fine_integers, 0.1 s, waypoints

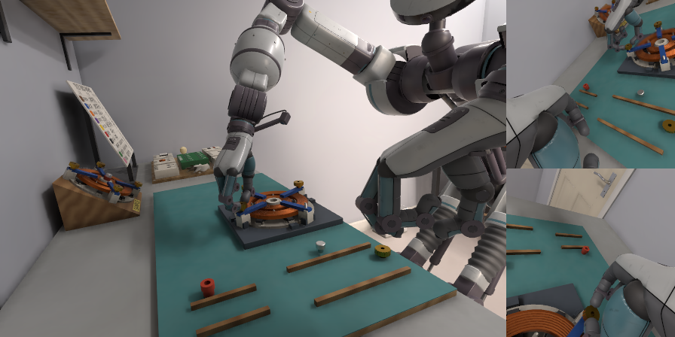R 774 40 72, -1 0 -100, 75 66 -1, 9, tips 24 37 133, 26 77 135, 9 56 78. L 642 390 125, 0 0 -100, -86 51 0, 17, tips 24 -32 133, 26 -84 135, 9 -54 93. Base. Camera 923 626 313, -30 -92 -25, -94 33 -9
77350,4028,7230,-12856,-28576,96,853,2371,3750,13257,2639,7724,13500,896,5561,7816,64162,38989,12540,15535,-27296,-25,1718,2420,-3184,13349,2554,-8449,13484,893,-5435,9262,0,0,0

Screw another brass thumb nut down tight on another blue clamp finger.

77318,3974,6931,-14764,-27636,82,0,2515,4563,13012,2782,6916,13136,896,5524,7884,64136,38962,12547,15330,-27425,-32,1772,2549,-3138,13352,2558,-8366,13519,895,-5425,9198,-3,-38,-11
